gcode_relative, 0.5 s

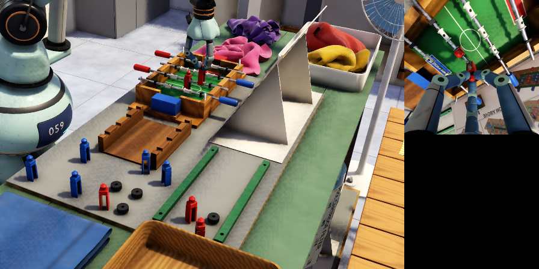R 345 315 131, 4 2 -100, 92 38 4, 9, tips 0 -12 146, 11 7 146, -10 7 146. Base. Camera 885 -962 726, -32 79 -52, 91 41 6

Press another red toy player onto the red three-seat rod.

G91 G1 X0.2 Y-0.2 Z-27.3 A0.0 B0.0 C0.0 S0.0
M100 (index) 0.1 0.0 -0.4
M100 (middle) 0.2 -0.3 -0.2
